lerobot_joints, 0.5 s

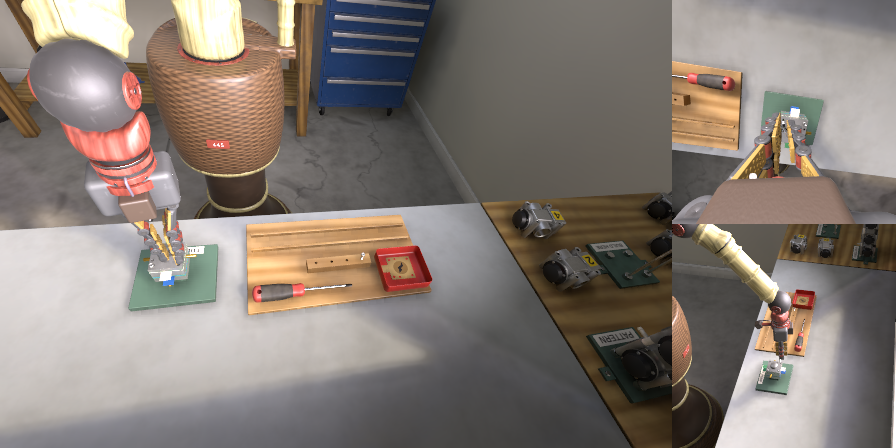R joints 1 23 30 85 0 42 -16, 639 -10 140, 1 0 -100, 27 -96 0, 9. Torso joints 263. Camera 952 172 601, -61 17 -77, 12 98 13
{"j1.pos": 1.0, "j2.pos": 23.4, "j3.pos": 29.9, "j4.pos": 84.6, "j5.pos": -0.1, "j6.pos": 41.5, "j7.pos": -16.4, "grip.pos": 7, "t1.pos": 263.2}

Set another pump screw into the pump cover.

{"j1.pos": 0.2, "j2.pos": 24.6, "j3.pos": 29.9, "j4.pos": 83.7, "j5.pos": -2.2, "j6.pos": 41.6, "j7.pos": -14.0, "grip.pos": 7, "t1.pos": 263.2}
